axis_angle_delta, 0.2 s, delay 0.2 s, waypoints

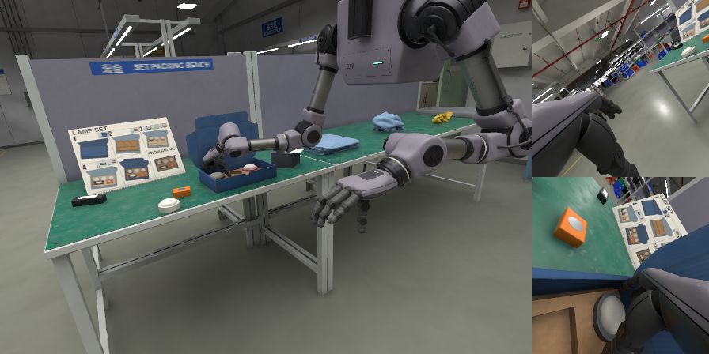R 492 -436 37, -19 -31 -93, 78 -62 5, 71, tips 15 -12 123, 26 104 125, 5 43 74, -11 40 66, -27 38 59. L 360 281 110, 41 -3 -91, -90 14 -41, 96, tips 15 12 123, 26 -105 124, 5 -106 125, -16 -106 122, -40 -102 103. Base. Camera 677 728 410, -31 -89 -33, -93 35 -7

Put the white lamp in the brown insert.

right position: 0.0 0.0 0.5; rotation: 0.29 -0.94 -0.15 0.4; gripper: 7.1; thumb: 0.0 0.0 0.0; index: 0.0 0.0 0.0; middle: 0.0 0.0 0.0; ring: 0.0 0.0 -0.1; little: 0.0 0.0 0.0
left position: 0.0 0.0 0.0; thumb: 0.0 0.0 0.0; index: 0.0 0.0 0.0; middle: 0.0 0.0 0.0; ring: 0.0 0.0 0.0
base: 0.1 0.0 0.0
